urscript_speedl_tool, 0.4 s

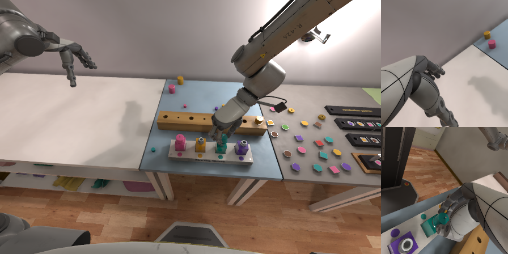R 117 434 311, 0 100 0, -90 0 -43, 21, tips 15 30 134, 26 68 136, 6 67 136, -11 47 60. L -396 304 508, 0 100 0, -7 0 -100, 104, tips 9 10 133, 25 -112 135, 6 -113 135, -11 -113 131. Base. Camera 538, 0 77 64, 100 0 0

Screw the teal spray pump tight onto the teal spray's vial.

speedl(in_tool([0.000, 0.002, 0.032, 0.00, 0.00, 0.00]), a=5) # right
rq_move(239) # right
set_thumb([0.000, 0.000, 0.000]) # right
set_index([0.000, 0.000, 0.000]) # right
set_middle([0.000, 0.000, 0.000]) # right
set_ring([0.000, 0.000, 0.000]) # right
speedl(in_tool([0.000, 0.000, 0.000, 0.00, 0.00, 0.00]), a=5) # left
rq_move(0) # left
set_thumb([0.000, 0.000, 0.000]) # left
set_index([0.000, 0.000, 0.000]) # left
set_middle([0.000, 0.000, 0.000]) # left
set_ring([0.000, 0.000, 0.000]) # left
set_base([0.000, 0.000, 0.000])
